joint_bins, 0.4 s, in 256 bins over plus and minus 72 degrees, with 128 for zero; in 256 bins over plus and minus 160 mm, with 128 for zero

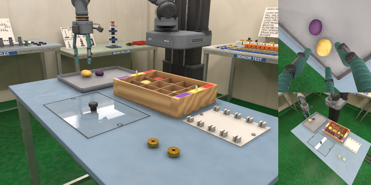R joints -45 81 43 89 -15 56 -51, 508 -136 93, 0 0 -100, 1 100 0, 67. Torso joints 795. Base. Camera 1081 1015 336, -60 -74 -32, -78 63 0

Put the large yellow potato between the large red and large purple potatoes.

127 129 133 128 130 122 130 133 128 128 128 128
